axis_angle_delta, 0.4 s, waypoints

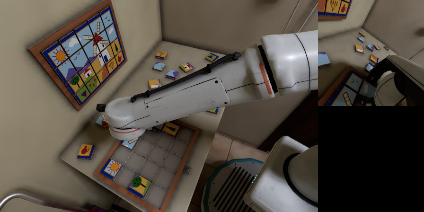R 573 191 879, 4 -6 -100, 27 -96 7, 51, tips 21 31 176, 34 103 178, 9 104 178, -15 61 79, -31 60 72. Base. Camera 291 413 1437, 46 -39 -79, -72 -69 -8

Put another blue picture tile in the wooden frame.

position: 0.0 0.0 -0.3; rotation: -0.80 0.00 -0.60 0.2; gripper: 5.7; thumb: 0.0 -0.2 0.0; index: 0.0 0.3 0.0; middle: 0.0 0.3 0.0; ring: 0.0 0.0 0.0; little: 0.1 0.0 0.0
base: 0.1 0.1 0.0
